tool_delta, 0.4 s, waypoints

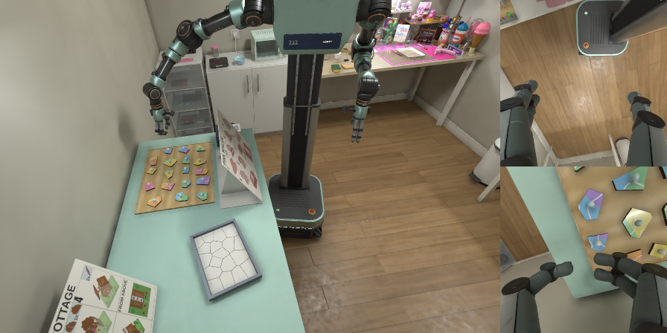R -500 810 1148, 0 100 0, -13 0 -99, 26, tips 0 -22 130, 12 21 130, -12 21 130. L 471 782 1049, -3 100 1, 17 0 98, 126, tips 0 75 145, 12 -74 147, -12 -74 147. Base. Camera 930, -4 69 72, 100 5 0

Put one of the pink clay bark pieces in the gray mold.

R501501499500500500501t500500500i500501500m500501500 L499500500500500500500 B482471544
